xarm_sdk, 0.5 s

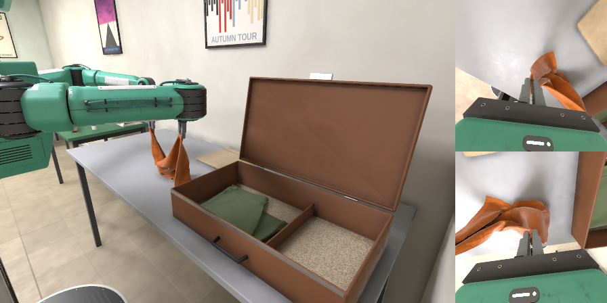R 629 -71 1031, -11 1 -99, 1 -100 -1, 6. L 617 175 1032, -2 -8 -100, 49 -87 6, 6. Base. Camera 29 -970 1345, 66 67 -35, 71 -71 -1
right.set_servo_cartesian([629.5, -71.4, 1031.0, -179.5, 6.5, 0.4])
right.set_gripper_position(47)
left.set_servo_cartesian([616.6, 175.5, 1032.1, 176.8, 3.3, 29.4])
left.set_gripper_position(45)
base.move(0.0, 0.0, 0.0)

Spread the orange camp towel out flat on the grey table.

right.set_servo_cartesian([617.5, -74.5, 1108.5, -180.5, 3.6, 0.3])
right.set_gripper_position(57)
left.set_servo_cartesian([612.5, 213.9, 1107.3, 177.4, 1.0, 17.9])
left.set_gripper_position(56)
base.move(0.0, 0.1, 0.0)
